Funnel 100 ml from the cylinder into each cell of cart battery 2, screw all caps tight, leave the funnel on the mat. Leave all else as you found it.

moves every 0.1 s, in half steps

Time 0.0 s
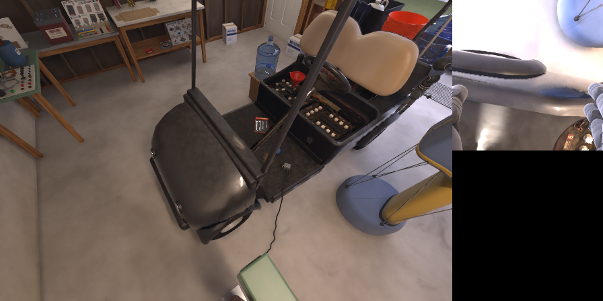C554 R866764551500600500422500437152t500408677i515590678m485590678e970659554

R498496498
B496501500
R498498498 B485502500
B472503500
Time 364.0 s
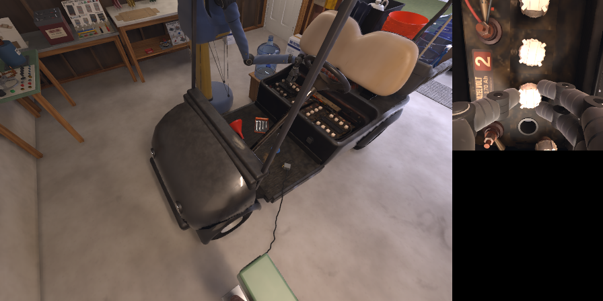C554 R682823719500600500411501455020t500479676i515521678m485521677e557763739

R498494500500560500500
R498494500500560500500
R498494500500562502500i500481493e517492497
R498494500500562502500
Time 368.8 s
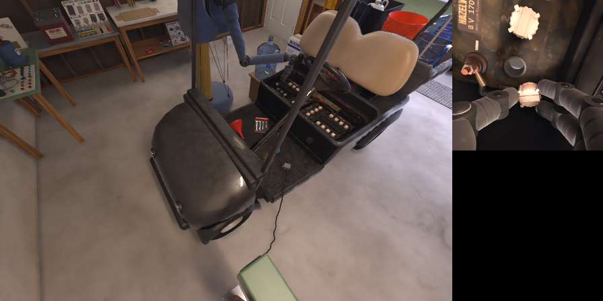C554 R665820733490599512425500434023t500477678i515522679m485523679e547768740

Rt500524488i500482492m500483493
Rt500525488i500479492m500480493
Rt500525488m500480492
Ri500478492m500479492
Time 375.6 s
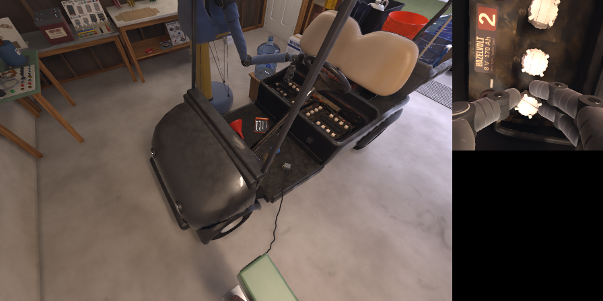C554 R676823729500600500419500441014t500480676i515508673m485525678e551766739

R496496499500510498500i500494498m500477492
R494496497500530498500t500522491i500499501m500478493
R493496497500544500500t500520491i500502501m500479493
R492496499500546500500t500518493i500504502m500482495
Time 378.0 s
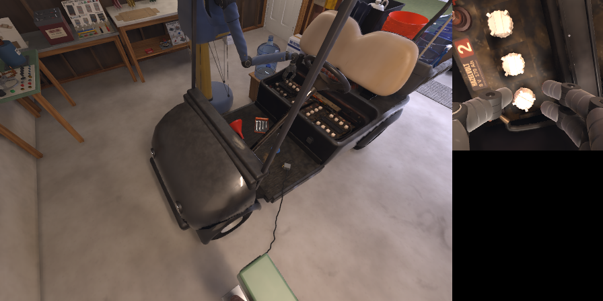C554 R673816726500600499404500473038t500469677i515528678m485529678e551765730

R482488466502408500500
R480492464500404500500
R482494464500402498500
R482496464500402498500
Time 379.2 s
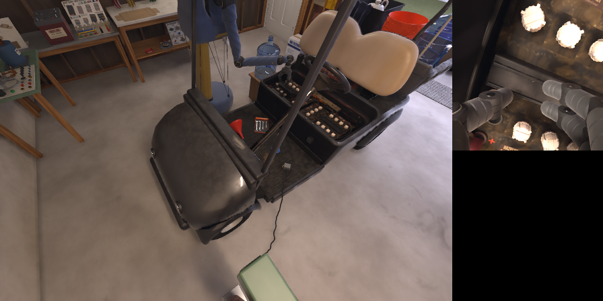C554 R656814711500600500583500444037t500469677i515529678m485529678e532773746

R451498513500404500500e475508554
R453498511500406500500
R455496512500408500500
R461496511500420502500
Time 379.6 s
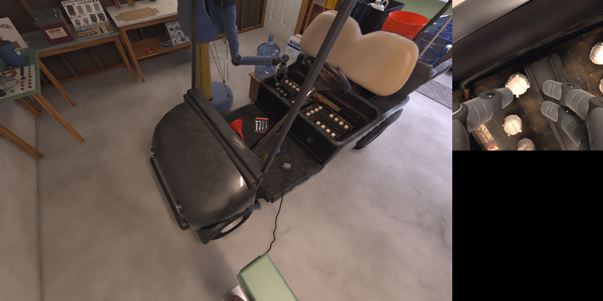C554 R645814714501600500599499515037t500469677i515529678m485529678e526775758

R472498509500442502500
R483498505500466502500
R492498500500486502500
hold
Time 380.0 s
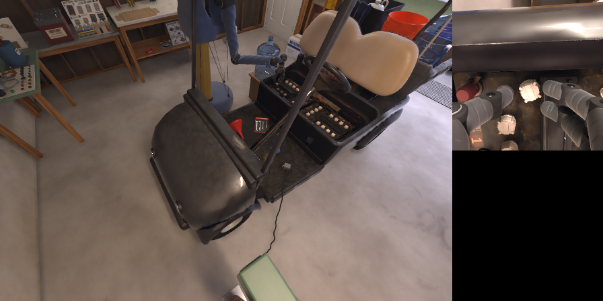C554 R641814715500600500590500544037t500469677i515529678m485529678e525775763

hold
hold
R498504500
R497512495
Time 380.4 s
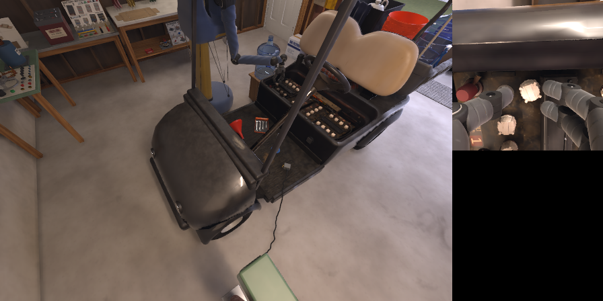C554 R641815715500600500590500544037t500469677i515529678m485529678e525775762

R497514495
R496512499500500498500
R492506499
R487498495
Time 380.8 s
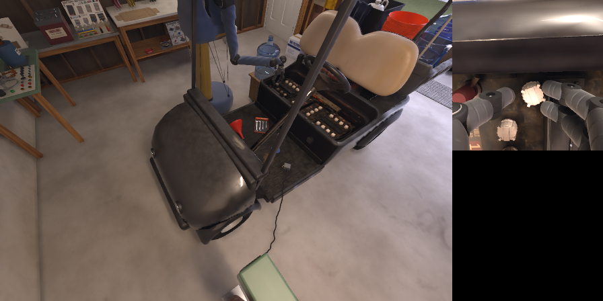C554 R640818714500600500590500544037t500469677i515528678m485529678e523775762

R485496493i500501501
R485496493
R485498495i500501500
R485498495
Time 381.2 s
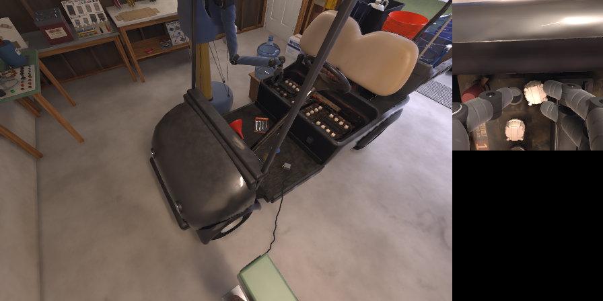C554 R637818713500600500590499544038t500469677i515530678m485529678e521776763

R489498496
hold
R504496503
R509496506
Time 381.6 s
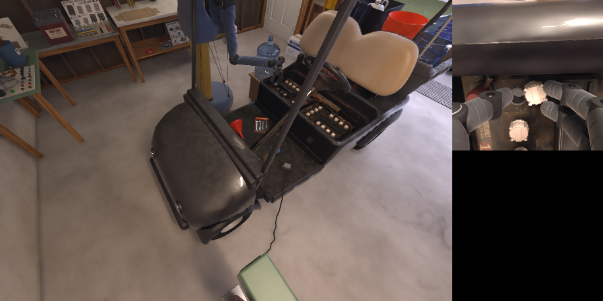C554 R637818712500600500590500544038t500469677i515530678m485529678e521776763

hold
hold
hold
R500498502
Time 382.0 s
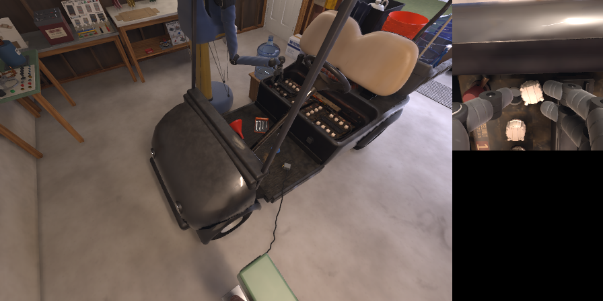C554 R637818713500600500590500544038t500469677i515530678m485529678e521776763

R499502504
R498506502
R498508500
hold
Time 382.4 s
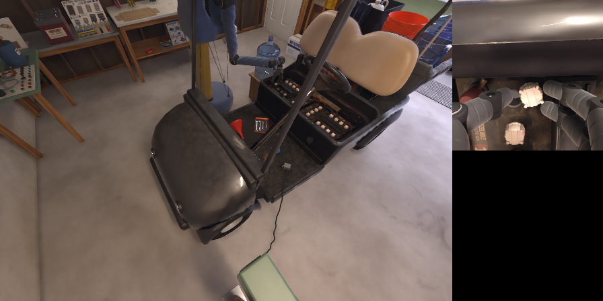C554 R638820713500600500590500544038t500469677i515530678m485529678e520776762

R498498502
hold
hold
Rt500504500i500496500m500495500
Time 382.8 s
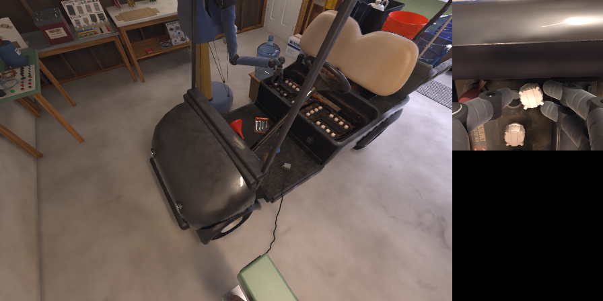C554 R637820713500600500590500544038t500469677i515530678m485529678e520776762

Rt500512500i500489500m500488500
Rt500512500i500489500
Rt500505500i500494500m500494499
Rt500504498i500497499m500495498
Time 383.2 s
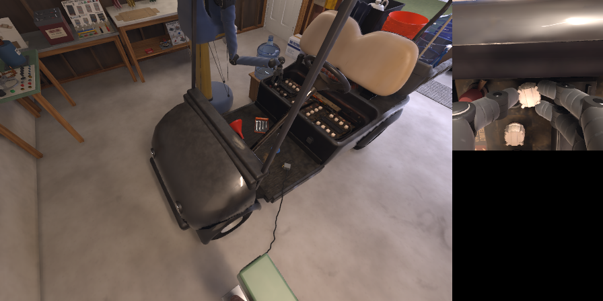C554 R638820713500600500590500544023t500477677i515522679m485522679e520776762

R498498500t500515494i500490496m500488495
Rt500525489i500483493m500481492
Rt500527487i500481492m500479491
Ri500480493m500478492
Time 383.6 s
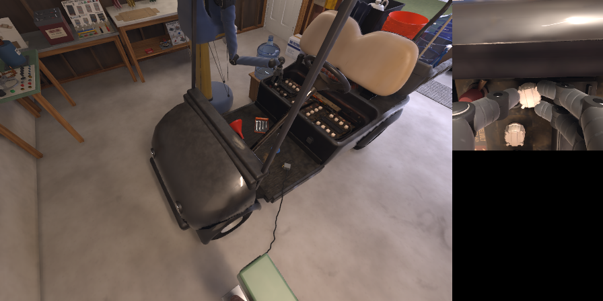C554 R637820713500600500590500544020t500478676i515521678m485521678e520776762

R500496502t500526488
hold
Rt500525489i500480492m500478491
R498496500500498500500
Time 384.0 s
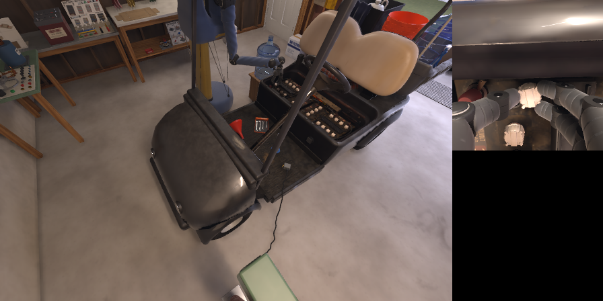C554 R638820713500600500590500544020t500479676i515521678m485521678e520776762

R497488495500492500500
R494480491500482500500
R488482479500462500500
R483490472500446500500
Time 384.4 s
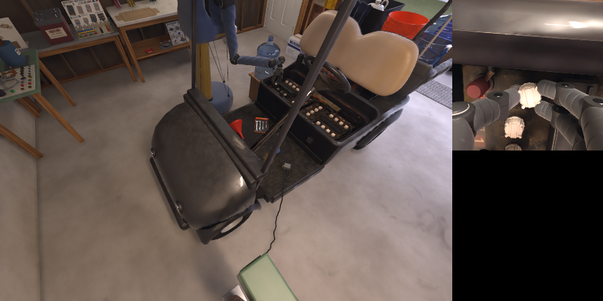C554 R636818711500600500581500558020t500479676i515521678m485521678e522775764

R484500475500452500500
R489504482498468500500
R494502491498484500500
hold
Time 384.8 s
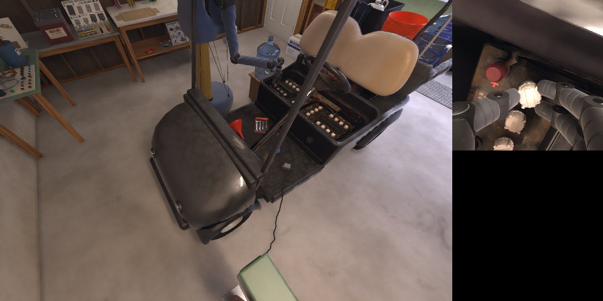C554 R634819706500600500563500578020t500479676i515521678m485521678e524775766

R500496500
hold
hold
R498500500
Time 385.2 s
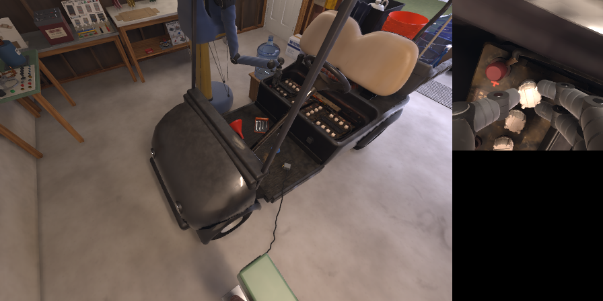C554 R634819706500600500563500578020t500479676i515521678m485521678e524775766

R498504500
R498510502
R498512502
R498512500
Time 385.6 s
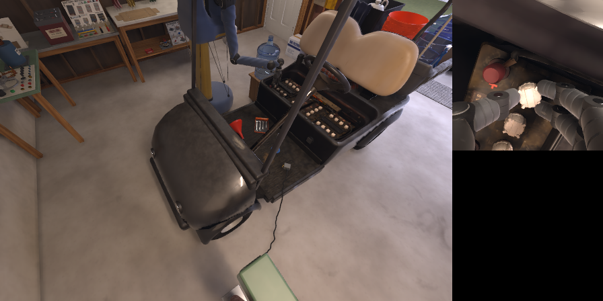C554 R634821706500600500563500578020t500479676i515521678m485521678e523775765

R498510500
hold
hold
hold
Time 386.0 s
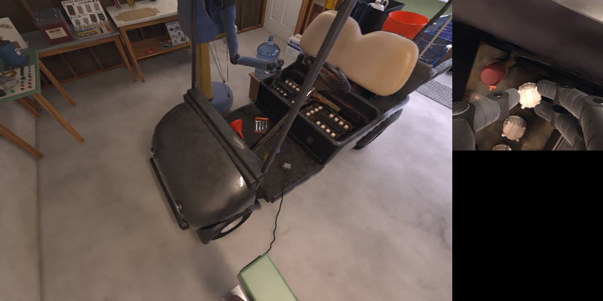C554 R634822706501600500563500578020t500479676i515521677m485521678e522775764

Rt500513495i500490496m500489496
Rt500499500i500499500m500499500
Rt500498500i500501500m500501500
Rt500498500i500502500m500502500
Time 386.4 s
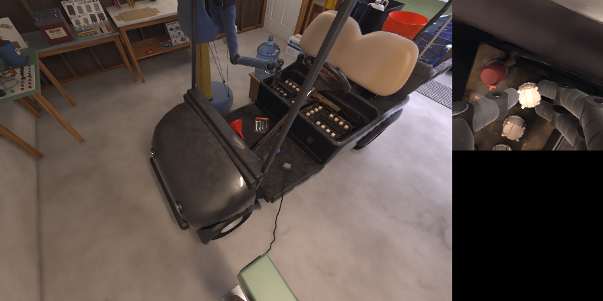C554 R634822707501600500563500578023t500476676i515522678m485522678e522775764

Rt500497500i500504500m500504500
Rt500495500i500506500m500507500
Rt500495500i500506500m500507500
Ri500503500m500504500
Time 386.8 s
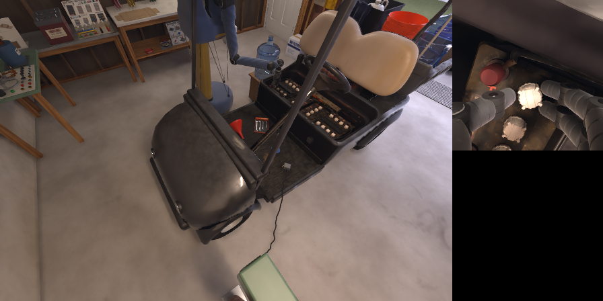C554 R634823706500600500563500578033t500472676i515527678m485528678e522775764

Rm500501500
hold
R502498500500488500500
R506496499500470500500
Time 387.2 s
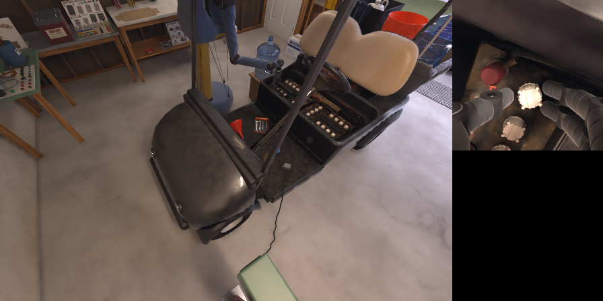C554 R634823706500600500560500580036t500470676i515529678m485529678e522775764

R511494498500460500500
R512496500500456500500e535492507
R509496504500466500500e529492506
R504496503500484500500e515496499
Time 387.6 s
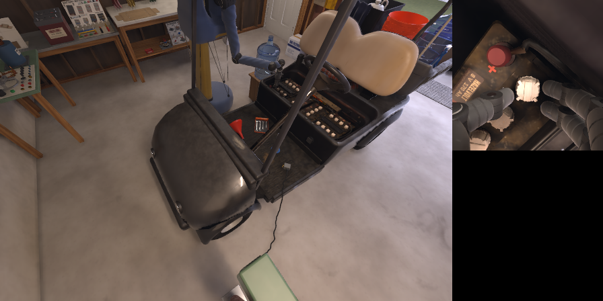C554 R637823706500600500534500594036t500470676i515529678m485529678e528774766

hold
hold
hold
Rt500504501i500493501m500495500
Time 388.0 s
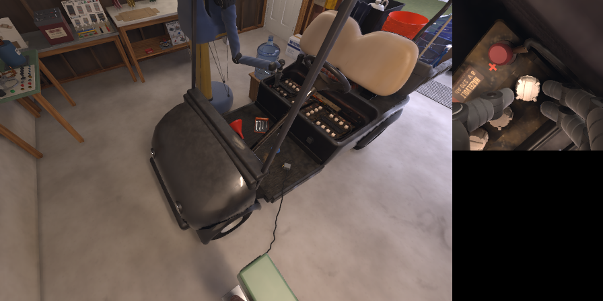C554 R637823706500600500533500595036t500470676i515529678m485529678e528774766

Ri500490501
Rt500504500i500496500m500495500
Rt500506500i500499500m500495500
Rt500501500m500495500
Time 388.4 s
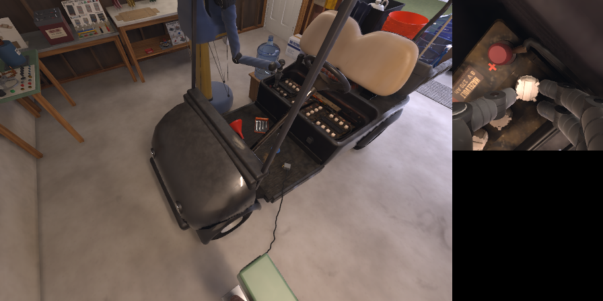C554 R637823706500600500533500595027t500474677i515524679m485524678e528774766

Rt500505498i500494498m500497499
Rt500515494i500485495m500491496
Rt500524489i500478492m500485493
Rt500526488i500477491m500484493
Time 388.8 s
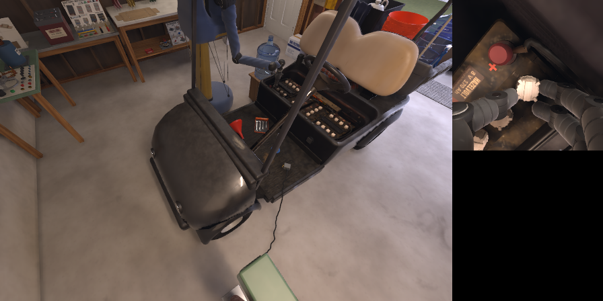C554 R637823706500600500533500595019t500477676i515523678m485514675e528774766

Rt500525489i500476491m500489496
R498494502500514500500i500475491
R498494500500538500500t500523490m500499500
R496494497500554500500t500522491i500476492m500501501
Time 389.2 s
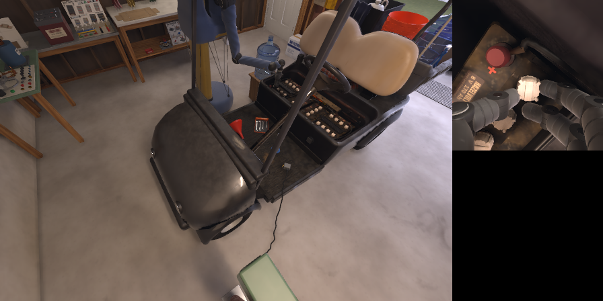C554 R637823706500600501545500589013t500478676i515523678m485504671e527774765

R496494497500560500500t500520492i500477492m500502502
R496496499498562500500t500519492i500478492m500503502
R496496499498562500500t500518493i500480493m500503501
R496496499500548500500t500517494i500481494m500504501
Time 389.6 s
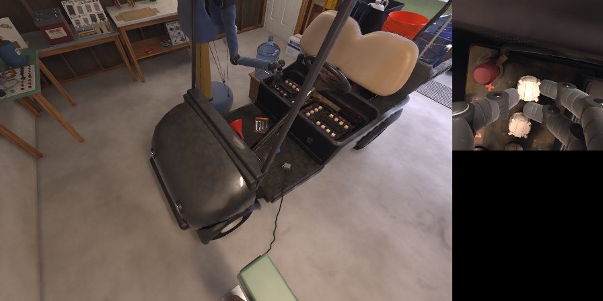C554 R636823705500600500580500560014t500478676i515523678m485506673e523775761

R500494502500522500500t500515494i500483494
R500494502i500482494m500503501
Rt500515494
hold
